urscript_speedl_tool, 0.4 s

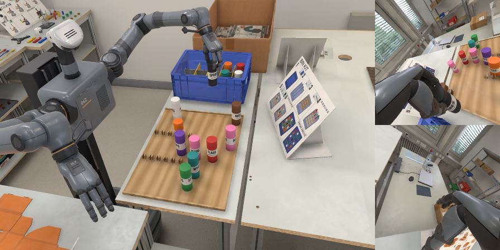R -304 667 531, 0 100 1, 63 1 -77, 96, tips 17 -13 122, 29 106 123, 6 107 125, -18 107 121. L 57 703 1296, 0 100 -2, -53 1 85, 36, tips 17 -19 123, 26 -72 125, 6 -72 124, -13 -42 57. Camera 1895, -5 63 77, 100 8 0

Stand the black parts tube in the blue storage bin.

speedl(in_tool([0.000, 0.000, 0.000, 0.00, 0.00, 0.00]), a=5) # right
rq_move(0) # right
set_thumb([0.000, 0.000, 0.000]) # right
set_index([0.000, 0.000, 0.000]) # right
set_middle([0.000, 0.000, 0.000]) # right
set_ring([0.000, 0.000, 0.000]) # right
speedl(in_tool([-0.155, 0.220, -0.020, -0.02, 0.00, 0.20]), a=5) # left
rq_move(198) # left
set_thumb([0.000, 0.000, 0.000]) # left
set_index([0.000, 0.000, 0.000]) # left
set_middle([0.000, 0.000, 0.000]) # left
set_ring([0.000, 0.000, 0.000]) # left
